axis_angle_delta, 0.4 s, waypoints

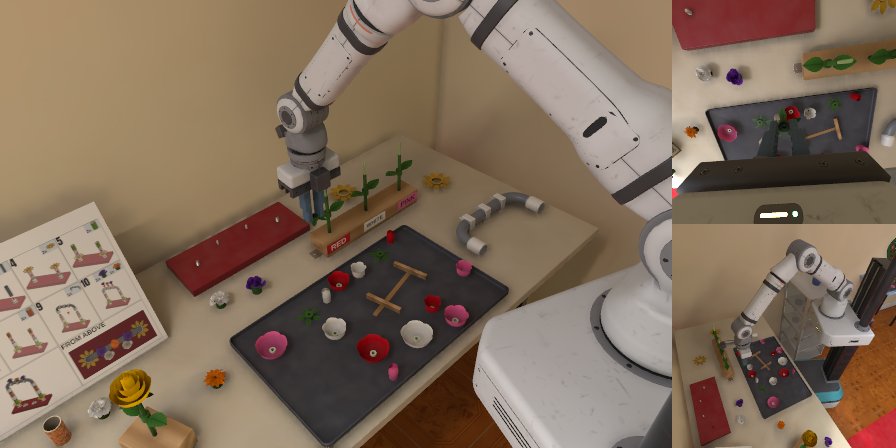R 593 282 911, 0 1 -100, 30 -96 0, 16. Base. Camera -202 500 1553, 73 -24 -63, -36 -93 -6

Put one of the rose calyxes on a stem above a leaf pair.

position: 9.0 -4.5 1.7; rotation: -0.07 -0.02 1.00 2.2; gripper: 1.4
base: 0.0 0.0 0.0
